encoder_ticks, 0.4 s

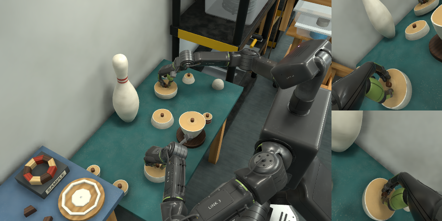R joints 63 39 -62 79 -134 66 -142, 632 -243 57, 0 0 -100, 100 0 0, 7, tips 15 35 124, 24 57 125, 6 58 125, -10 43 56, -22 42 51. L joints 64 60 -81 126 40 -67 61, 440 189 47, 0 0 -100, -98 20 0, 26, tips 15 -26 124, 24 -67 125, 6 -67 125, -10 -40 66, -21 -39 60. Torso joints 279. Base. Camera 78 777 1128, 32 -59 -74, -88 -47 -1
2770,2493,1342,2951,525,2797,431,7,15,35,124,24,57,125,6,58,125,-10,43,56,-22,42,51,2780,2727,1132,3480,2504,1286,2747,26,15,-26,124,24,-67,125,6,-67,125,-10,-40,66,-21,-39,60,279,0,0,2048

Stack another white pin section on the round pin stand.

2776,2493,1344,2954,529,2804,430,0,17,48,120,23,50,124,6,53,123,-11,42,56,-22,42,51,2780,2726,1131,3480,2503,1287,2748,26,14,-26,125,24,-67,125,6,-67,125,-10,-40,66,-21,-39,59,279,0,0,2048
